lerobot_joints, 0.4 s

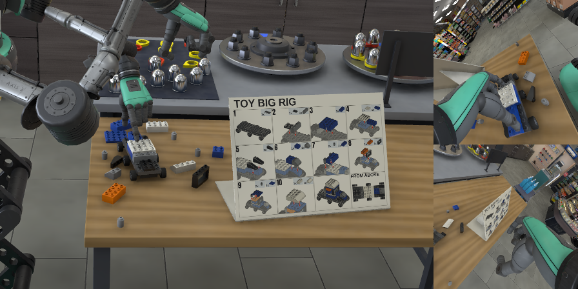R joints 79 39 -42 108 63 -101 35, 500 -131 416, 0 0 -100, 96 29 0, 36, tips 15 12 112, 15 82 114, 6 43 74, -10 40 66, -21 39 59. L joints 33 67 -50 115 91 -49 -44, 396 172 92, 4 -6 -100, -29 95 -7, 65, tips 15 8 124, 15 -100 125, 6 -43 74, -10 -40 66, -22 -39 60. Torso joints 302. Base. Camera 344 -1588 969, 14 88 -46, 99 -12 8
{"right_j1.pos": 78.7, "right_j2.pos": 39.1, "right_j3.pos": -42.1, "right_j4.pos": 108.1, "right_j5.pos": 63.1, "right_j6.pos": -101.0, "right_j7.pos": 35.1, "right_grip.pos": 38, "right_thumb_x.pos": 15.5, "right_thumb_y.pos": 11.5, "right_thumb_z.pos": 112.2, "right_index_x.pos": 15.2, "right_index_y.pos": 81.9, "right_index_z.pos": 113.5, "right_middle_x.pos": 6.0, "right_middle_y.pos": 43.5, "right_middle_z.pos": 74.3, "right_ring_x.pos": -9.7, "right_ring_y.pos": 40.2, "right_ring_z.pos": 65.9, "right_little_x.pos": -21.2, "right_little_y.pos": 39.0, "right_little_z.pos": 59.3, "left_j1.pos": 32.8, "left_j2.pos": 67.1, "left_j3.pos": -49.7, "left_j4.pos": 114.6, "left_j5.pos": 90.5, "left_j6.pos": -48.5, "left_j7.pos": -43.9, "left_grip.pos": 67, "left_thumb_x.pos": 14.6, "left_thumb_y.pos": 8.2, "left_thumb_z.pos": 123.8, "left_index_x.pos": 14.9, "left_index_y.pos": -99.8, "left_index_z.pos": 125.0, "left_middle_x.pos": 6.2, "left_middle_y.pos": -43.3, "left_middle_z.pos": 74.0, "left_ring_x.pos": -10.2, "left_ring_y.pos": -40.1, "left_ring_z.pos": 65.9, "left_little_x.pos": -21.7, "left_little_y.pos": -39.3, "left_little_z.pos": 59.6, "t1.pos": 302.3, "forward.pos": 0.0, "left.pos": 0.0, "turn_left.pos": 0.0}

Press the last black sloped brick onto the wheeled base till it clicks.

{"right_j1.pos": 78.7, "right_j2.pos": 39.1, "right_j3.pos": -42.1, "right_j4.pos": 108.1, "right_j5.pos": 63.1, "right_j6.pos": -101.0, "right_j7.pos": 35.1, "right_grip.pos": 38, "right_thumb_x.pos": 15.4, "right_thumb_y.pos": 11.5, "right_thumb_z.pos": 112.2, "right_index_x.pos": 15.3, "right_index_y.pos": 82.5, "right_index_z.pos": 113.2, "right_middle_x.pos": 6.1, "right_middle_y.pos": 43.5, "right_middle_z.pos": 74.4, "right_ring_x.pos": -9.8, "right_ring_y.pos": 40.6, "right_ring_z.pos": 65.7, "right_little_x.pos": -20.8, "right_little_y.pos": 38.6, "right_little_z.pos": 58.8, "left_j1.pos": 26.5, "left_j2.pos": 70.9, "left_j3.pos": -47.3, "left_j4.pos": 116.9, "left_j5.pos": 101.2, "left_j6.pos": -43.8, "left_j7.pos": -67.6, "left_grip.pos": 48, "left_thumb_x.pos": 15.3, "left_thumb_y.pos": -3.2, "left_thumb_z.pos": 124.7, "left_index_x.pos": 15.0, "left_index_y.pos": -84.3, "left_index_z.pos": 125.6, "left_middle_x.pos": 6.2, "left_middle_y.pos": -43.3, "left_middle_z.pos": 73.4, "left_ring_x.pos": -10.2, "left_ring_y.pos": -40.4, "left_ring_z.pos": 66.0, "left_little_x.pos": -21.5, "left_little_y.pos": -39.5, "left_little_z.pos": 59.6, "t1.pos": 302.4, "forward.pos": 0.0, "left.pos": 0.1, "turn_left.pos": 0.0}
